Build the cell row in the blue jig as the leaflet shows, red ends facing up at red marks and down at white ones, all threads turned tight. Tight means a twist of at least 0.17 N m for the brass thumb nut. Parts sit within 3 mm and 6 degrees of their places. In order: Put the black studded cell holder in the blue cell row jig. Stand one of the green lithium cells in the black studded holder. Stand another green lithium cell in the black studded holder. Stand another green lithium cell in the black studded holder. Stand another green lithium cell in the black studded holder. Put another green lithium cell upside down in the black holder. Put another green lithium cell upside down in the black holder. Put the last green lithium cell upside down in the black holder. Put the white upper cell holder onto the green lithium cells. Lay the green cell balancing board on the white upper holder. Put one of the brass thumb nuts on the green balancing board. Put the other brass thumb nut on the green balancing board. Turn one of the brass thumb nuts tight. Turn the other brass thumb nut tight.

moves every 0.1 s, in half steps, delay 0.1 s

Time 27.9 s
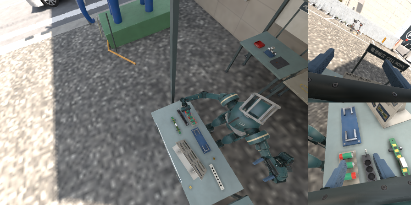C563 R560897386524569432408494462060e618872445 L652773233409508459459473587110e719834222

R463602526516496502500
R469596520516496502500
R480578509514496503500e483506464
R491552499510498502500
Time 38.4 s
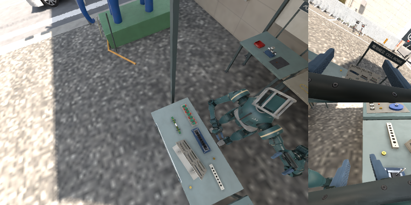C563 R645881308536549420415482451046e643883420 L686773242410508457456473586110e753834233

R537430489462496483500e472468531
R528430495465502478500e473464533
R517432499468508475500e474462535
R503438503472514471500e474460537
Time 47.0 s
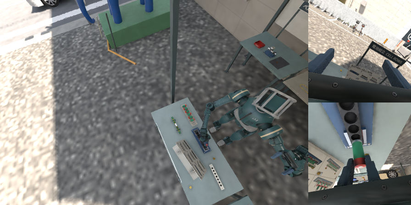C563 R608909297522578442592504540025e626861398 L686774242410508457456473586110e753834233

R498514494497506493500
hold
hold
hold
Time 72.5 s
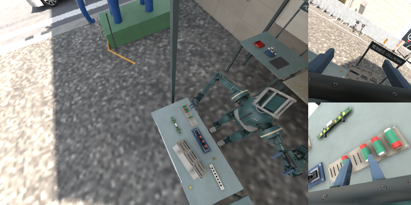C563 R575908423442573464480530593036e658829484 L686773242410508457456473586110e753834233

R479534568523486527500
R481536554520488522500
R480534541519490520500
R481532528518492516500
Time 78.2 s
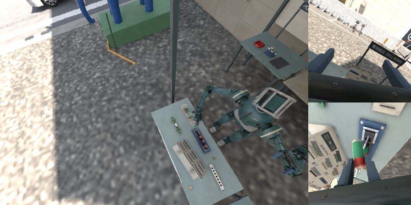C563 R587889352498582443573540555025e626845449 L686773242410508457456473586110e753834233

R515498453499516466500e481500456
R514500455499516468500
R514504457501516467500
R513514464501516467500
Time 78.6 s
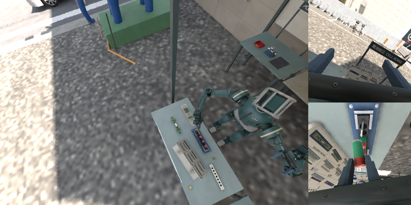C563 R590889342512580441586521546025e622846439 L686774242410508457456473586110e753834233

R508526473503514471500
R505546485501508482500
R503560497499502494500
R501566502499502498500
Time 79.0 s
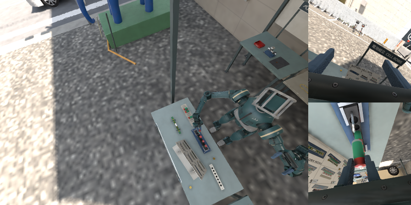C563 R592894336523577441593502538025e621850431 L686773242410508457456473586110e753834233

R500564500
R500558500
R500546500
R500524500
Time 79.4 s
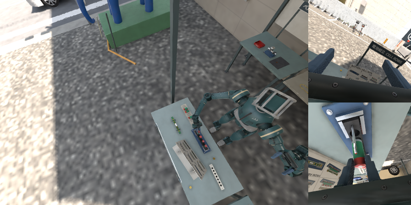C563 R592908336523577440593501537025e624856429 L686773242410508457456473586110e753834233

hold
R498500501
hold
hold
R498502501500498500500
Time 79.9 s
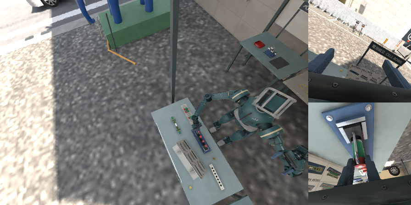C563 R592911336523577440593501537025e624858429 L686773242410508457456473586110e753834233

R498506501501498502500
R498510501
R500512500
R500512500
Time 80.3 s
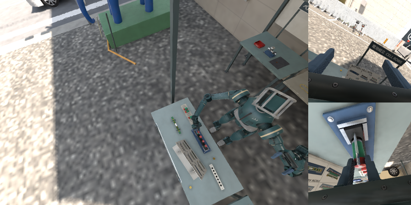C563 R591913336523577441593501538025e624858428 L686773242410508457456473586110e753834233

R500514500
R500516500e500502496
R500520500e500500496
R500522500
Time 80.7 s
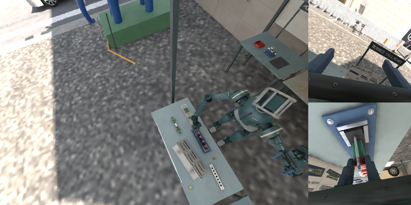C563 R591914336523577440593502538025e624859427 L686773242410507457456473586110e753834233

hold
hold
R501516502
R501508502
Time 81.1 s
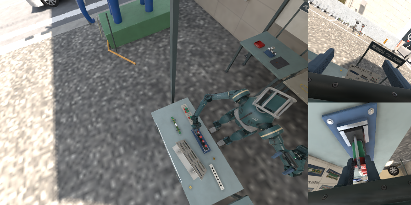C563 R591914336523576440593502538025e624858427 L686773243410507457456473586110e753834233

R500502500
R498496501
R498492501
R500490500
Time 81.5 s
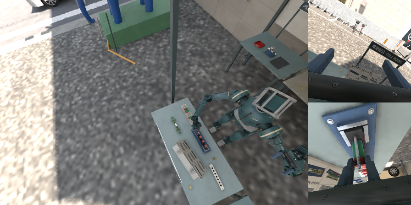C563 R591914336523577441593501538025e624858427 L685774242410508457456473586110e753834233

hold
R500496500
hold
hold
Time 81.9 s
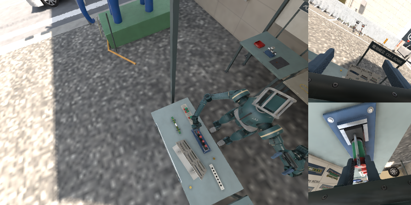C563 R591913336523577441593501538025e624857428 L686773242410508457456473586110e753834233

hold
R502502499499500498500
R503502501497502497500
R503504501
R500506500
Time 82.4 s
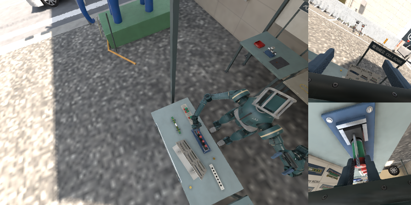C563 R591913336523576439593501537025e624858428 L685773242410508457456473586110e753834233

R500510500
R500512500
R500514500
R500516500
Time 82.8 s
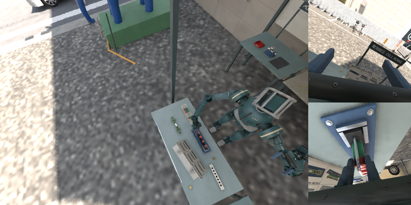C563 R591916336523576439593501537025e625859427 L686773242410508457456473586110e753834233

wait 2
R500502500
hold
R500502500500500500511
hold
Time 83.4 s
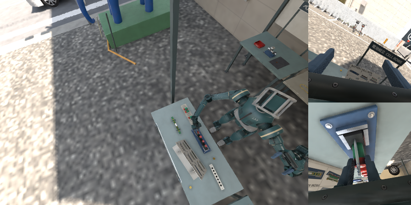C563 R591917336523576439593501537025e625860427 L686773242410508457456473586110e753834233

hold
hold
R500496500
R498474505501498502500
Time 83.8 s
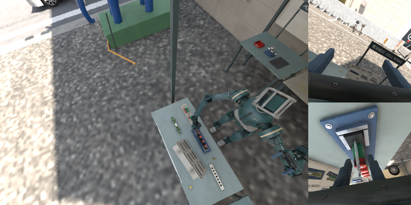C563 R591917336523576439593501537036e625860427 L686773242410508457456473586110e753834233

R496450510502496506500
R494442518506488515500
R497448523510482524500
R499454529512478528500
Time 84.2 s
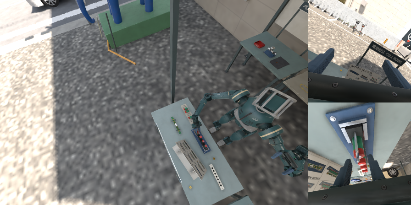C563 R591909338522578442591505541036e624856430 L686773242410508457456473586110e753834233

R501458532514478529500e490458528
R499460538514478529500e493458529
R499462539512478528500e498464531
R501466543513476529500
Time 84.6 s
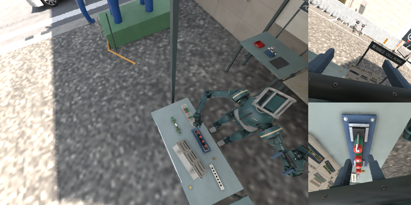C563 R590898346511588454579520557036e622846438 L686773242410508457456473586110e753834233

R502470545513476529500
R501474548512478528500
R500478552514478529500
R501484554514478529500
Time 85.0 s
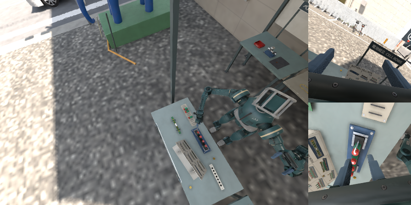C563 R591893355499592462565529570036e623841444 L686773242410508457456473586110e753834233

R501490554513478529500
R502498556512478528500
R502504556512478528500
R501512554513478529500
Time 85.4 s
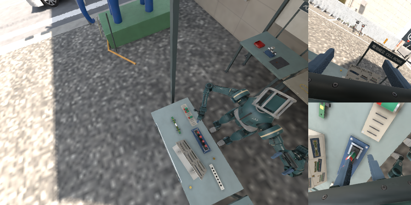C563 R591890367484594470546534582036e627838454 L686773242410508457456473586110e753834233

R500518552514478529500
R498524551514478529500
R497528549513478529500
R497532545513478529500
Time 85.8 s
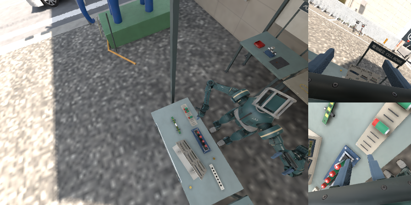C563 R591894378468592475524533591036e633837462 L686773242410508457456473586110e753834233

R498534542513478529500
R497536538513478529500
R495540535513478529500
R494542531513478529500
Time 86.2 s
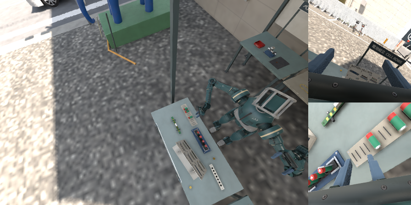C563 R590901387453585477502527596036e639837469 L686773242410508457456473586110e753834233

R493544529513478529500
R491544525513478529500
R490544522513478529500
R488546518513478529500
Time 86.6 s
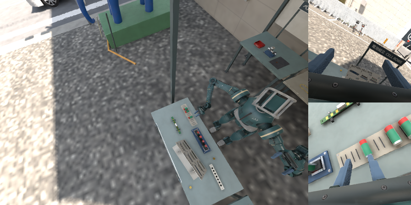C563 R589910393439575476481516597036e644840472 L686773242410508457456473586110e753834233

R488542512511480526500
R489534505509484522500
R489522500506490515500
R493512499503494507500
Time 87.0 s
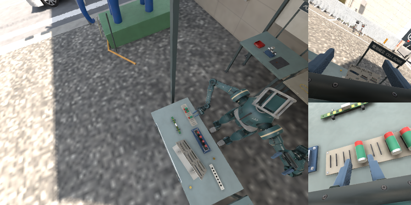C563 R586919395429565472466503594036e645844472 L686773242410508457456473586110e753834233

hold
hold
hold
R493510499
R485522495
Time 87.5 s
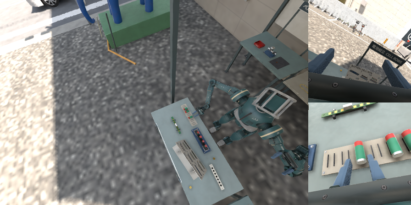C563 R585921395428563471463500593036e645846471 L686773242410508457456473586110e753834233

R482530494e485514480
R484528494
R487520495
R494514496
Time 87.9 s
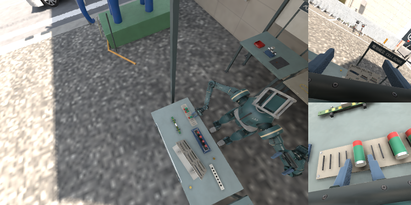C563 R582926394428563471463501593036e642849468 L685773242410508457456473586110e753834233

R497508499
R500506500
hold
hold
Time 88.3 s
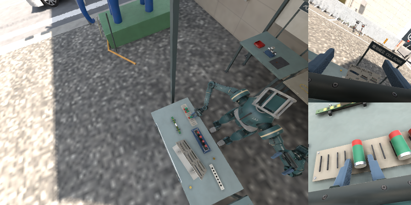C563 R581928394428563471463501593036e642849467 L686773242410508457456473586110e753834233

R500498500500500500481
hold
hold
hold
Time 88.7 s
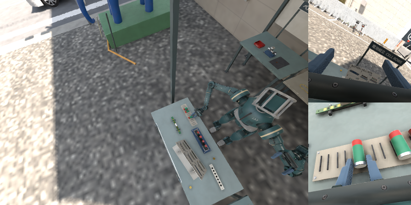C563 R581928394428563471463501593026e642849467 L686773242410508457456473586110e753834233

hold
hold
R500476500499502498500
R503450497498506494500
R513438490494512485500
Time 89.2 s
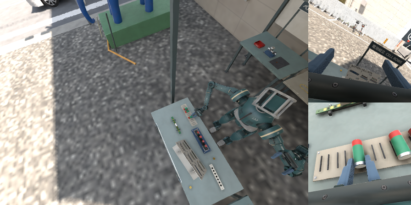C563 R581926394428563472464501593025e642849468 L685773242410508457456473586110e753834233

R526444480490518476500
R533448471486522473500
R537450465486522471500
R539454459487522471500
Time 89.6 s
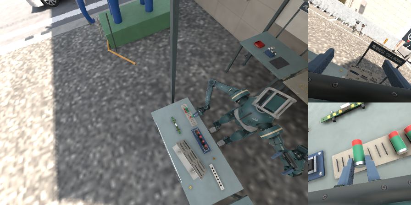C563 R586914390435572475476512596025e641843469 L686773242410508457456473586110e753834233

R540456455487522471500
R538460451487522471500
R535462448487522471500
R533464445487522471500
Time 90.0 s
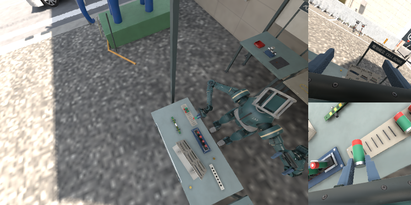C563 R594905381448582477496524597025e637841466 L686773242410508457456473586110e753834233

R532466443487522471500
R531468439487522471500e464496452
R530472437487522471500
R526472434488522472500
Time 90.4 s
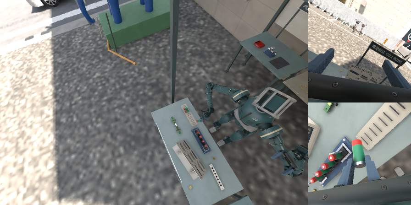C563 R602897367466591476520532592025e628841454 L686774242410508457456473586110e753834233

R523474432487522471500
R519478431488522472500
R518480429486522473500
R514484427486522471500
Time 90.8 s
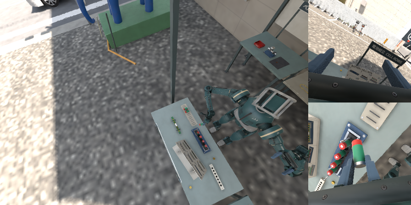C563 R607892355480594473540533586025e624842445 L686773242410508457456473586110e753834233

R511488428487522471500
R507490425487522471500
R507492423486524471500
R503496425486524473500
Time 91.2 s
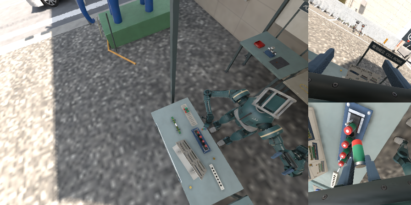C563 R609889337497594465562529573025e620846429 L686773242410508457456473586110e753834233

R498498425486522473500
R495504426487522471500
R492508425487522471500
R491512428486522473500
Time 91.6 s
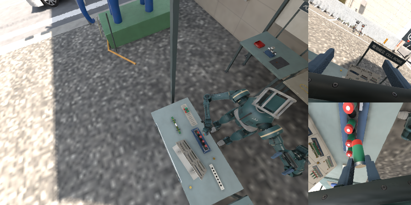C563 R609889323509590457577522560025e620850420 L686773242410508457456473586110e753834233

R487516429486522473500
R486524436488522472500
R485528445489520474500
R489530463490516481500
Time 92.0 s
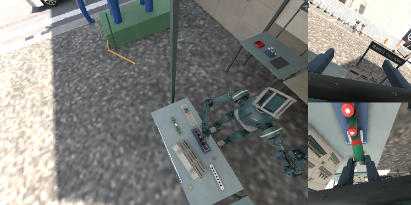C563 R607893308520582446589508545025e622855408 L686773242410508457456473586110e753834233

R493526479493512488500
R497516493498506494500
R499504498499502498500
hold
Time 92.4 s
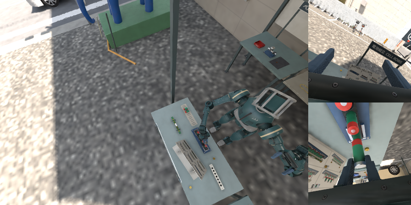C563 R605898302523577441593501537025e624859404 L685773242410508457456473586110e753834233

hold
R499504503
R499510503e500498504
R501516502
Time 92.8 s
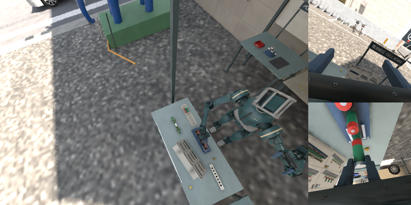C563 R605899302523577440593501537025e624859404 L686773242410508457456473586110e753834233

R500524500
R500538500
R500546500
R500548500
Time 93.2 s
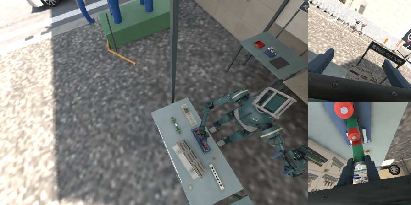C563 R605904302523577441593501537025e625860403 L686773242410508457456473586110e753834233

R500548500
R500538500
R500528500
R500518500
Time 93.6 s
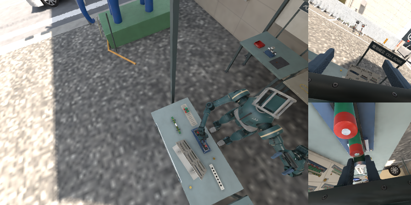C563 R605914302523577440593501537025e628864402 L685773242410508457456473586110e753834233

R501514502
R501508502
hold
hold
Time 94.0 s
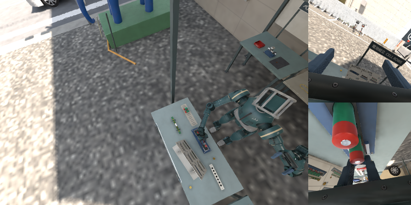C563 R605917302523577440593501537025e628865401 L686773242410508457456473586110e753834233

R498502501500500500510
hold
hold
hold
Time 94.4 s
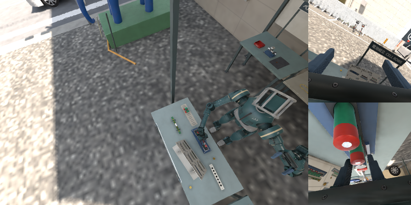C563 R605917302523577440593501537035e628866401 L685773242410508457456473586110e753834233

R499484503
R499460507
R493448520498496510500
R489454535497492523500e480480556
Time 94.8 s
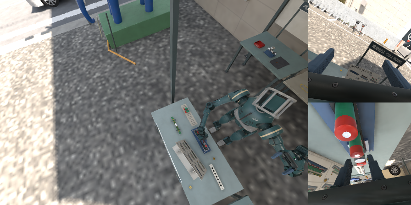C563 R605911303523577440593502537035e627864403 L686773242410508457456473586110e753834233

R487466551496488532500e483480572
R488480559497486534500
R487488566497486534500
R487494566497486534500
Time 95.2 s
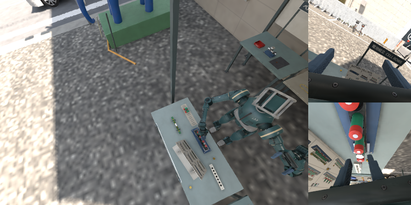C563 R601905316508579439585527546035e624860420 L686773242410508457456473586110e753834233

R486498569500484535500
R487500566501484534500
R486500569502486536500
R488502568504486535500
